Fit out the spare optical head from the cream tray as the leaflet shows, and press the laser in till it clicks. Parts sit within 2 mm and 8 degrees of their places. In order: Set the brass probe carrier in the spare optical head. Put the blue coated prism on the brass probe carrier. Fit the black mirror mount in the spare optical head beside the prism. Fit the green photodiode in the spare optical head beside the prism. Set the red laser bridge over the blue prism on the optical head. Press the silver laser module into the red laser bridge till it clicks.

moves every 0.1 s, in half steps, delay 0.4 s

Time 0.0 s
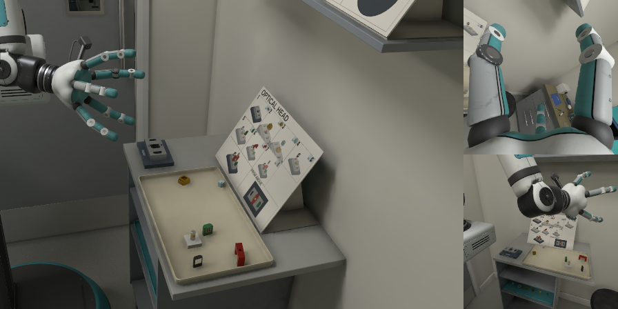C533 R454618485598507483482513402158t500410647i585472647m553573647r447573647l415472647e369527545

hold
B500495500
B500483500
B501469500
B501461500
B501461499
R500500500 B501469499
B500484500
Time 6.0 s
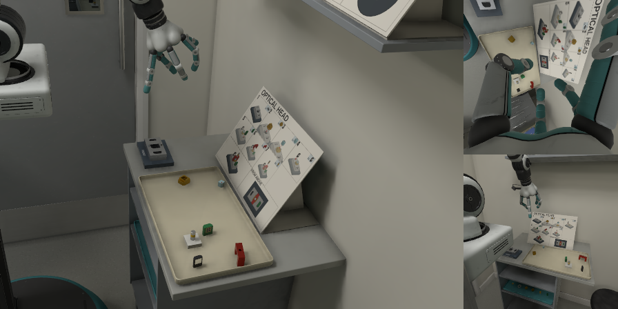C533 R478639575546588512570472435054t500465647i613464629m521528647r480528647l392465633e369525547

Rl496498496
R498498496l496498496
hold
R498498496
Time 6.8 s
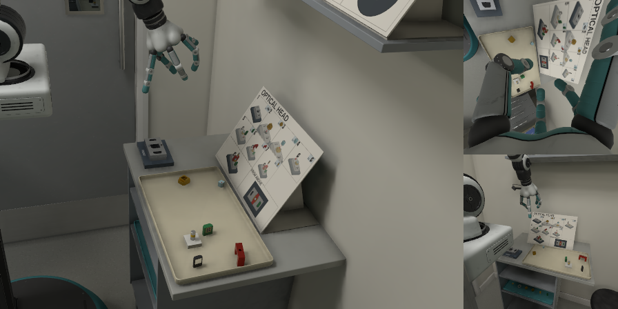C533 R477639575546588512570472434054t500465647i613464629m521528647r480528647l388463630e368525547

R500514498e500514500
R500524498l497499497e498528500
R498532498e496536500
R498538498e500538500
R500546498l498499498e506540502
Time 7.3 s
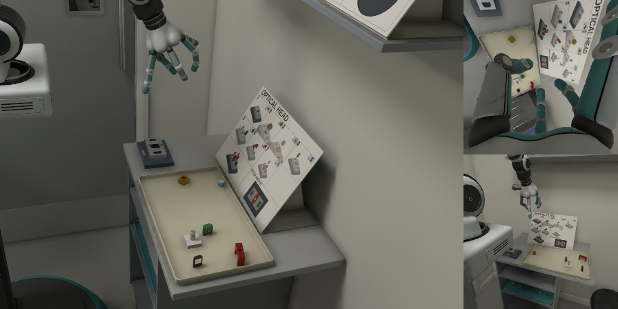C533 R478640575546588512570472434054t500465647i613464629m521528647r480528647l389464631e369526547

R500548498e506540502
R500542498e502540500
R500538496l500500499e500540500
R500538496e500540500
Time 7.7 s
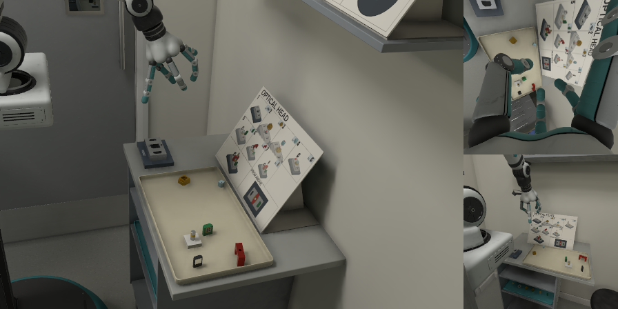C533 R477649575546588512570472434054t500465647i613464629m521528647r480528647l388464630e369534547

R498540498e500540500
R498538498l497499497e498540500
R500538498l496499496e500540500
R500538498l496499496e500540500
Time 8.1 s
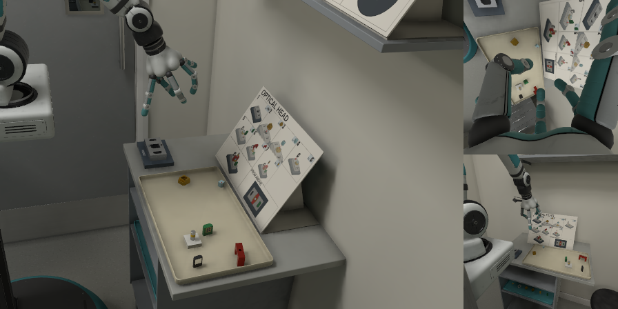C533 R478659574546588512570472434054t500465647i613464629m521528647r480528647l389464631e370543547

R500540498l496499496e500540500
R498538498e498540500
R498536498e498540500
R500538498e500540500
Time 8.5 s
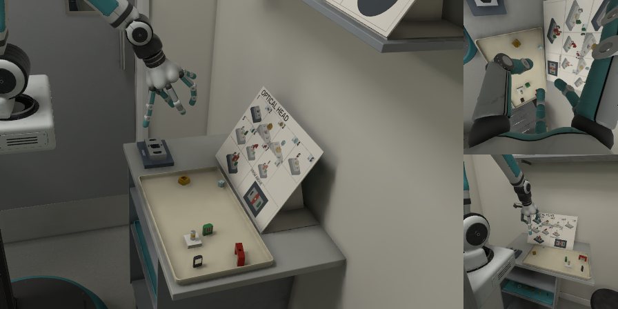C533 R478669574546588512570472434054t500465647i613464629m521528647r480528647l390464632e370552547

R500540498e502540500
R500538498e500540500
R500538498e498540500
R498538498e498542500
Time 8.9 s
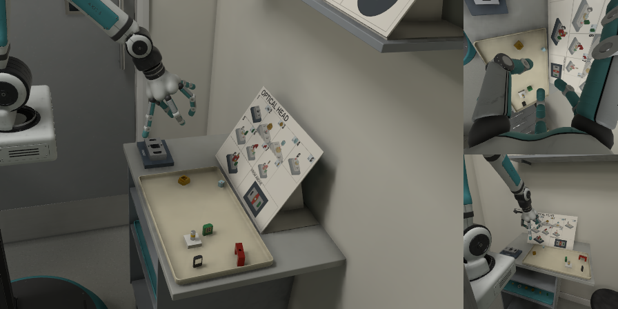C533 R477676574546588512570472434054t500465647i613464629m521528647r480528647l389464631e370560547

R498538498e500542500
R500538498e500540500
R500538498e500540500
R500540498e500540500
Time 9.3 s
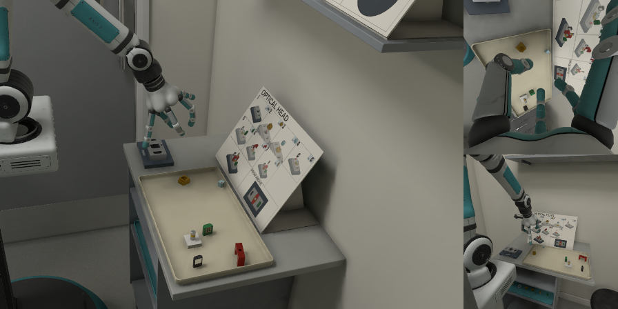C533 R477685574546588512570472434054t500465647i613464629m521528647r480528647l389464631e369569547

R500540498e500540500
R500534498e496540500
R498526498e490540498
R498516498e492528498
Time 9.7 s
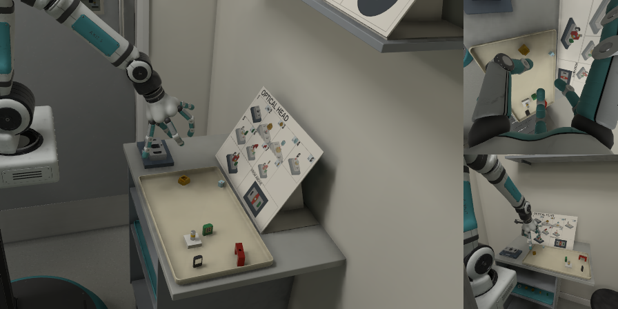C533 R478694574546588512570472434054t500465647i613464629m521528647r480528647l389464631e369578547

R500506498e498512500
hold
hold
R502498500498500506500
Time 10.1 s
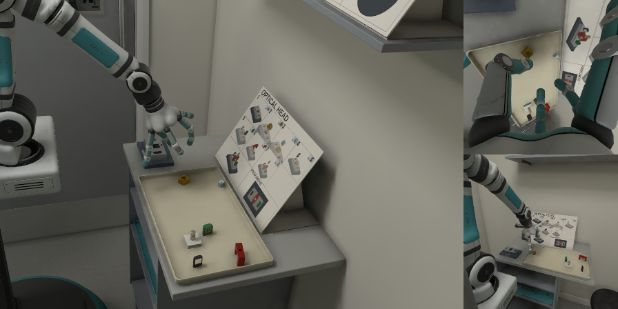C533 R477700574546588512570472434054t500465647i613464629m521528647r480528647l389464631e368586547

R508494500496500514500
R516498502494500522500
R522508502491500530500
R528530503489500540500
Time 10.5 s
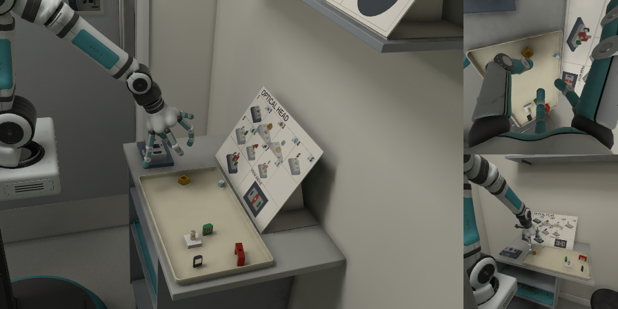C533 R478700574544589511571473435054t500465647i613464629m521528647r480528647l389464631e369586547

R530550503489500544500
R526570503491500536500
R518580502493500526500
R508576500496500516500
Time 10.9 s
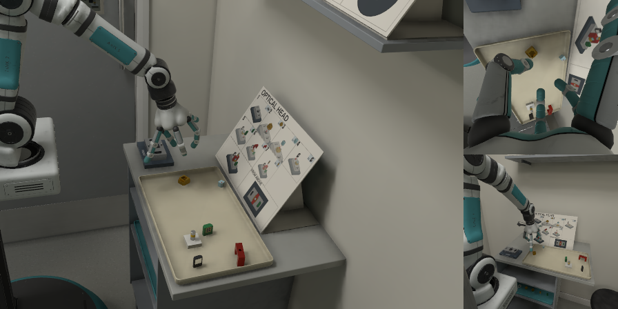C533 R482703575523597505575486436054t500465647i613464629m521528647r480528647l389464631e383588550

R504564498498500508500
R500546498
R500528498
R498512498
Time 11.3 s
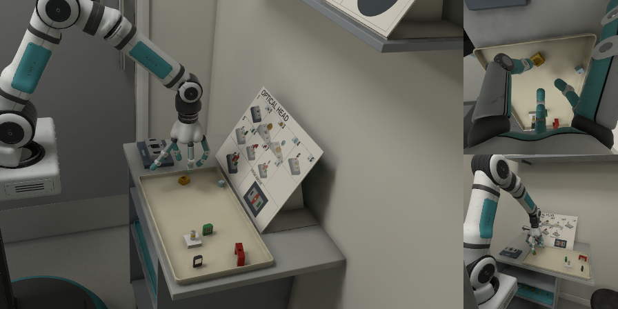C533 R486719576501600500577499436054t500465647i613464629m521528647r480528647l389464631e405596556

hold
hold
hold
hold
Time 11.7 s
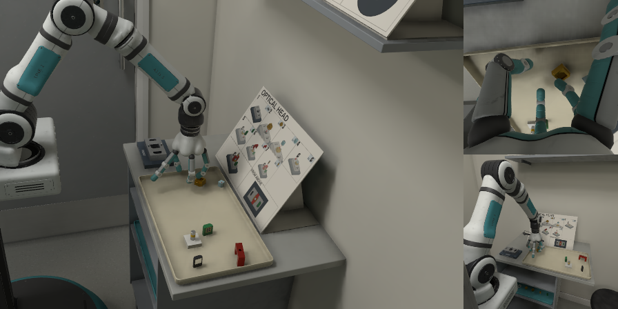C533 R486727576500600499577500436054t500465647i613464629m521528647r480528647l389464631e410598557

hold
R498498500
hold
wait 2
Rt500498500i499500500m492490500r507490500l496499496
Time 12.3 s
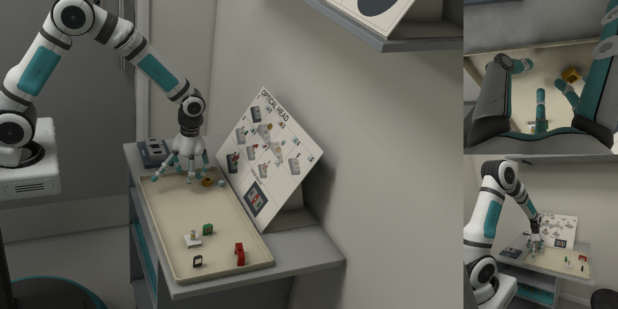C533 R486727576500600499577500436054t500465647i613464629m521528647r480528647l389464631e410598557

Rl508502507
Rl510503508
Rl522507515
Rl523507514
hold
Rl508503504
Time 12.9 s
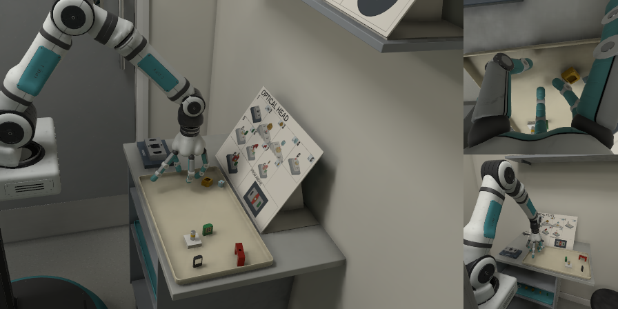C533 R486727576500600499577500436043t500464647i611464630m515521647r485521647l392465634e410598557

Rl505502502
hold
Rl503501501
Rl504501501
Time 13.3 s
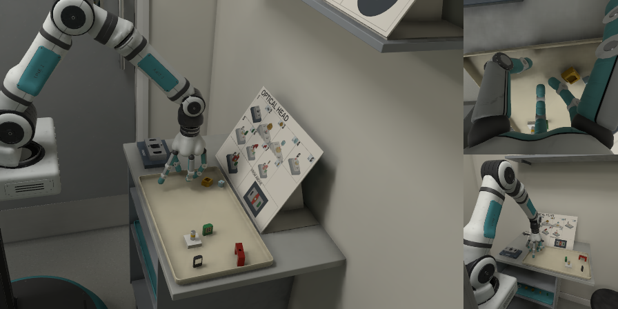C533 R486727576500600499577500436038t500464647i611464629m513518647r487518647l417473650e410598557

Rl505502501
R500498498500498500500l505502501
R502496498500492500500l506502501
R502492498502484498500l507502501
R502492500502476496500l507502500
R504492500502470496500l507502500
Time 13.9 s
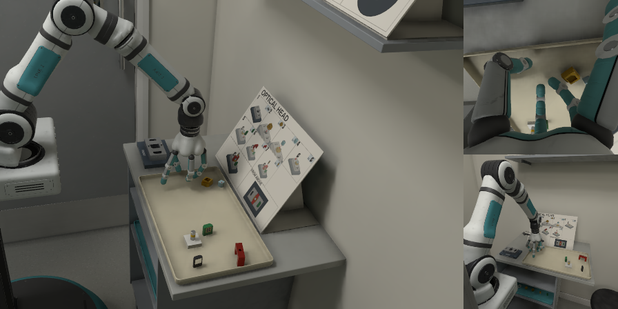C533 R486727576500600499577500436038t500464647i611464629m513518647r487518647l425476652e410598557

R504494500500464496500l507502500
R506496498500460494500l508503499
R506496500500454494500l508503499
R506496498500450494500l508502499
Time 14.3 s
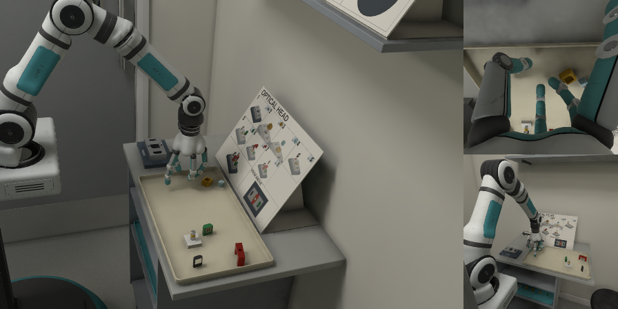C533 R486726576502600500585499448038t500464647i611464629m513518647r487518647l433478653e409598557

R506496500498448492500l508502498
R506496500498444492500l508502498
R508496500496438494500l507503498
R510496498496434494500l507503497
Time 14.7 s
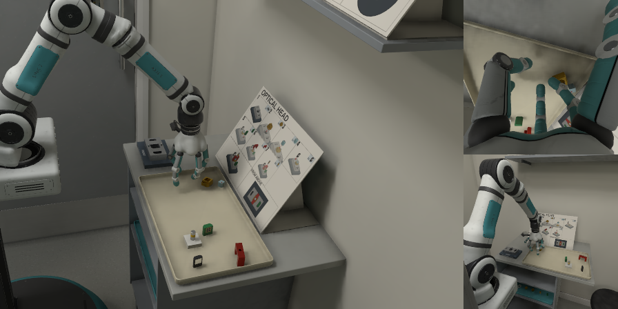C533 R488725576506600501598494483038t500464647i611464629m513518647r487518647l443482652e408597556

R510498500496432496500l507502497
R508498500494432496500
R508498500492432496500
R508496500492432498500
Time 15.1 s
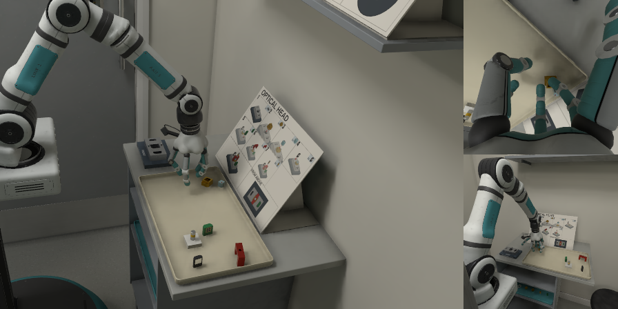C533 R490724576510600502597490523038t500464647i611464629m513518647r487518647l451484650e408597556

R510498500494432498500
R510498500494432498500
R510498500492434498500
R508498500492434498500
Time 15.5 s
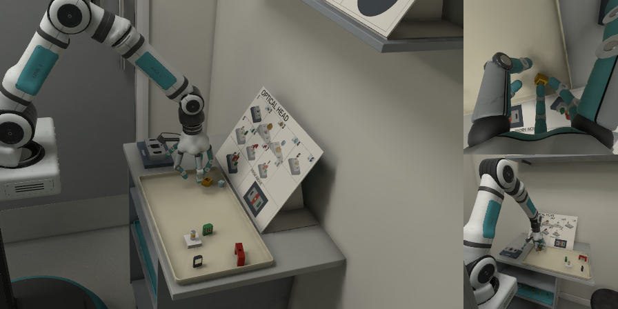C533 R492724577511599502572490568038t500464647i611464629m513518647r487518647l457486647e409598556

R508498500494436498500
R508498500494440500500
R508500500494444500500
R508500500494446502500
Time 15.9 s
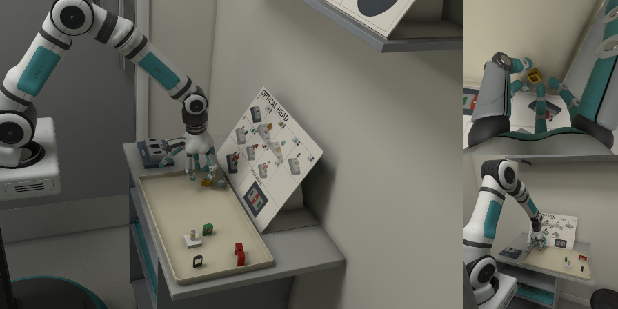C533 R495724577511599502529495595038t500464647i611464629m513518647r487518647l457486647e410599557

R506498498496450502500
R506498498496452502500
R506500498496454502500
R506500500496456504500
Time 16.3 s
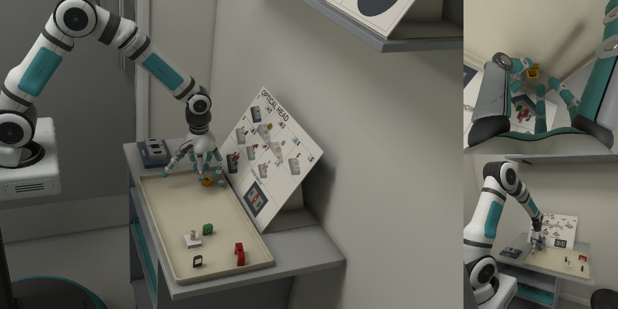C533 R497724577510600502485499599038t500464647i611464629m513518647r487518647l457486647e412600557

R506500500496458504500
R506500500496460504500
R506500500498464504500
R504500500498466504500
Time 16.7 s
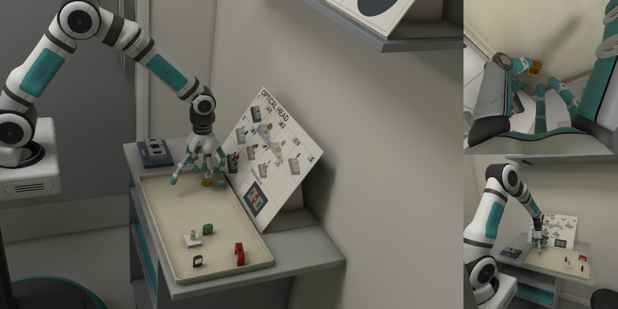C533 R498724577507600502450502587038t500464647i611464629m513518647r487518647l457486647e415601557

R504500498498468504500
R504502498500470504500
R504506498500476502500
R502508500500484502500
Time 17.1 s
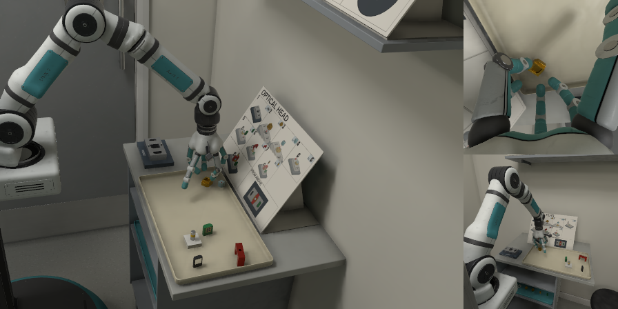C533 R500725578503600501427501569038t500464647i611464629m513518647r487518647l457486647e417603558

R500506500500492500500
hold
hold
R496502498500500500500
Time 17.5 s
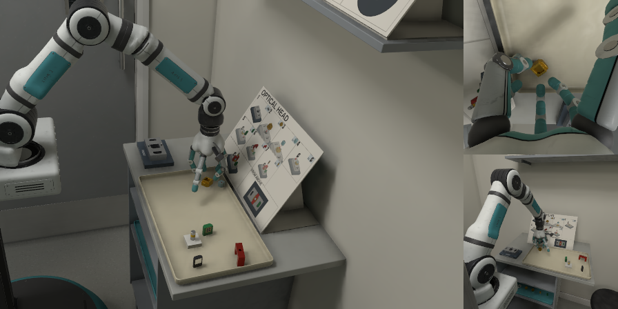C533 R501726578500600500415500552038t500464647i611464629m513518647r487518647l457486647e419605558

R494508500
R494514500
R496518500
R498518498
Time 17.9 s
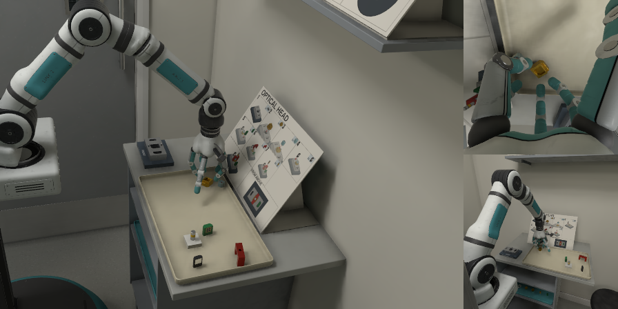C533 R501727578500600500413500550038t500464647i611464629m513518647r487518647l457486647e420605559

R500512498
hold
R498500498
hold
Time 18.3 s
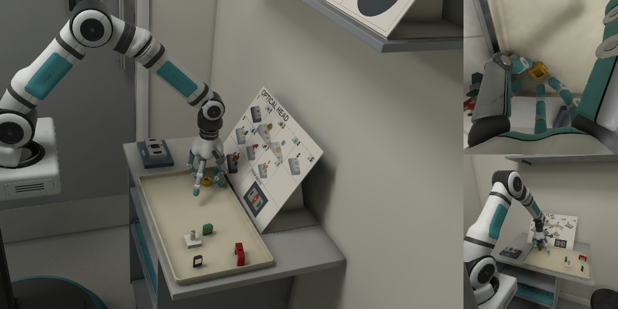C533 R500730578500600500413500550038t500464647i611464629m513518647r487518647l457486647e421606559

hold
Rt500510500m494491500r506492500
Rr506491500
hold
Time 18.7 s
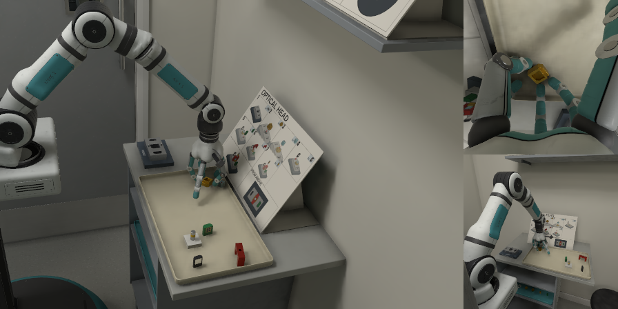C533 R500732578500600500413500550038t500464647i611464629m513518647r487518647l457486647e421607559

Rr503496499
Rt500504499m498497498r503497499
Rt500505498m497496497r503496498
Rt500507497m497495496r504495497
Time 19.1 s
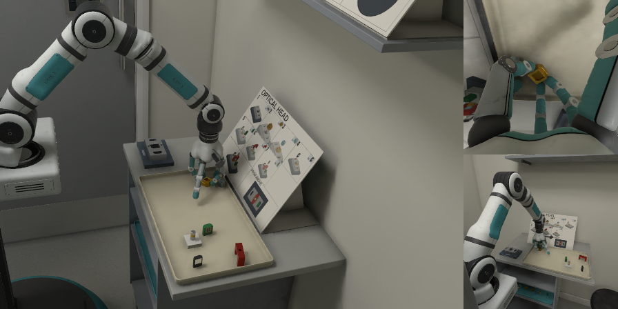C533 R500732578500600500413500550022t500472647i611464629m508512648r491512647l457486647e421607559

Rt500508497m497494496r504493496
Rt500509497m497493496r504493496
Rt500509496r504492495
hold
